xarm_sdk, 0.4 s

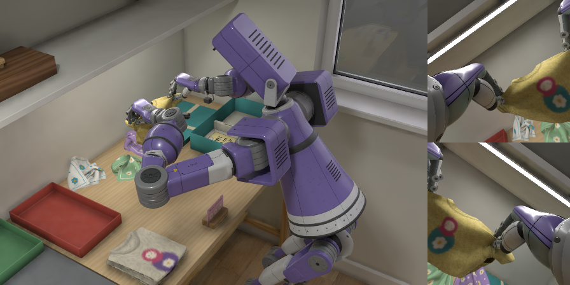R 553 -63 337, 65 10 -75, 75 11 66, 1, tips 14 33 124, 22 49 125, 1 50 127, -13 47 122. L 557 144 338, 65 -9 -76, -75 11 -65, 0, tips 15 -36 124, 21 -49 125, 7 -49 126, -13 -47 122. Base. Camera -514 1322 1281, 45 -70 -55, -85 -53 0
right.set_servo_cartesian([553.3, -62.6, 337.2, 139.0, -0.3, 98.3])
right.set_gripper_position(11)
right.move_thumb(14.0, 33.3, 124.0)
right.move_index(22.2, 49.4, 125.4)
right.move_middle(1.5, 49.6, 126.6)
right.move_ring(-12.9, 47.5, 121.8)
left.set_servo_cartesian([556.7, 144.2, 338.0, -139.1, 0.1, -98.1])
left.set_gripper_position(0)
left.move_thumb(14.7, -35.6, 123.6)
left.move_index(21.5, -49.4, 125.4)
left.move_middle(7.3, -48.9, 125.9)
left.move_ring(-12.8, -47.1, 122.0)
base.move(0.0, 0.0, 0.0)

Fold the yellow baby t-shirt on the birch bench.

right.set_servo_cartesian([556.6, -63.9, 342.1, 137.9, 0.1, 97.9])
right.set_gripper_position(0)
right.move_thumb(18.4, 66.0, 109.3)
right.move_index(18.1, 28.9, 114.8)
right.move_middle(5.3, 37.3, 119.6)
right.move_ring(-12.9, 47.3, 121.7)
left.set_servo_cartesian([559.3, 146.7, 342.6, -138.0, 0.2, -97.8])
left.move_thumb(18.7, -67.0, 109.6)
left.move_index(19.1, -29.3, 115.2)
left.move_middle(5.2, -36.9, 119.9)
left.move_ring(-12.8, -47.8, 122.0)
